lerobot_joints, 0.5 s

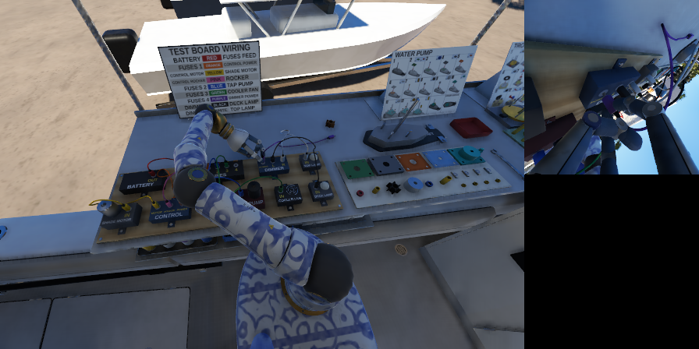R joints -58 76 -73 69 21 99 94, 497 77 71, -36 -71 -60, -2 -64 77, 20, tips 0 28 101, 8 6 143, -15 0 145. Torso joints 536. Base. Head -8 55. Camera 11 141 649, 57 -8 -82, -14 -99 0
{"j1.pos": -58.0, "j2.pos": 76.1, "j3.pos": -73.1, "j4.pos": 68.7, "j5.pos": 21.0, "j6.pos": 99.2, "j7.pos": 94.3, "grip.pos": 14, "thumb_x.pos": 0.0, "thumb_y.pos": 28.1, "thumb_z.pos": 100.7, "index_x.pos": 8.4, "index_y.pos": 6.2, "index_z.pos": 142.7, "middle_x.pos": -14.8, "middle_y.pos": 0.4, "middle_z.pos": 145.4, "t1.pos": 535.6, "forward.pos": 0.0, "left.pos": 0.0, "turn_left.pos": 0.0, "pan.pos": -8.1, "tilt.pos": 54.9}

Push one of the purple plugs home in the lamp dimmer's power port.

{"j1.pos": -57.9, "j2.pos": 76.5, "j3.pos": -72.7, "j4.pos": 69.0, "j5.pos": 21.4, "j6.pos": 98.5, "j7.pos": 94.6, "grip.pos": 4, "thumb_x.pos": 0.0, "thumb_y.pos": 28.2, "thumb_z.pos": 101.1, "index_x.pos": -8.5, "index_y.pos": 0.3, "index_z.pos": 132.0, "middle_x.pos": 5.2, "middle_y.pos": -2.1, "middle_z.pos": 134.7, "t1.pos": 535.3, "forward.pos": 0.0, "left.pos": -0.2, "turn_left.pos": 0.0, "pan.pos": -8.1, "tilt.pos": 54.7}
